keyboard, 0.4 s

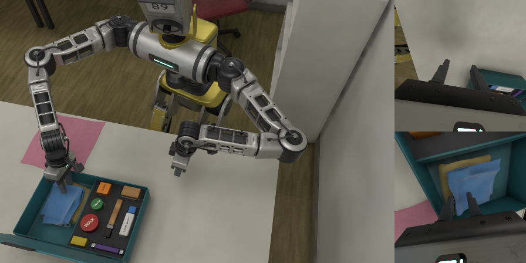R -454 1062 508, -6 97 -25, -22 -26 -94, 30. L -60 1000 552, -17 98 5, -26 0 -96, 50. Base. Camera 1132, 0 82 57, 100 0 0

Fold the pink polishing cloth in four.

R> d1 r33 w4 i2
